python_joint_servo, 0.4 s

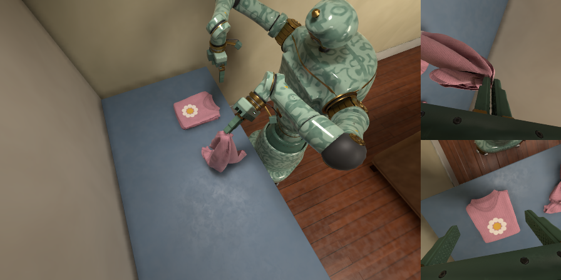R joints 127 42 -97 108 -106 115 -152, 454 -175 299, 0 0 -100, 0 100 0, 110. L joints 137 35 -105 127 105 -118 58, 519 177 360, 77 29 -57, 53 20 82, 5. Torso joints 269. Base. Camera 662 505 971, -10 -45 -89, -96 27 -2
right.servo_j([2.215, 0.725, -1.692, 1.888, -1.855, 2.013, -2.655])
right.gripper.move(0.110)
left.servo_j([2.397, 0.617, -1.841, 2.220, 1.830, -2.053, 1.010])
left.gripper.move(0.005)
torso.move(0.269)
base.move(0.000, 0.000, 0.000)

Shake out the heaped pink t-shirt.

left.servo_j([2.301, 0.779, -1.890, 2.306, 1.709, -2.013, 0.964])
left.gripper.move(0.007)
